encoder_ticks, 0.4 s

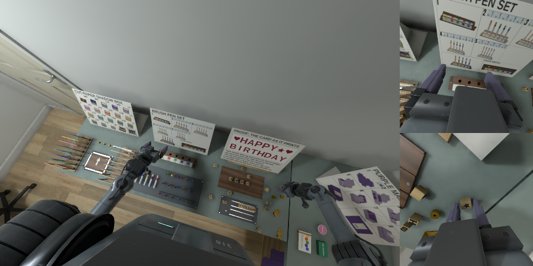R joints 10 51 -45 50 -43 -12 17, 288 -553 26, 0 0 -100, 74 -67 0, 33. L joints -46 22 -1 124 1 -35 21, 312 300 229, 67 0 -74, 0 -100 0, 94. Torso joints 781. Base. Camera 210 14 1005, 30 8 -95, 26 -97 0
2164,2629,1535,2620,1560,1911,2239,33,1528,2294,2032,3453,2056,1644,2290,94,781,0,0,2048

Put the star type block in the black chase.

2167,2623,1532,2608,1563,1914,2233,17,1528,2294,2032,3453,2056,1644,2290,94,781,0,0,2048
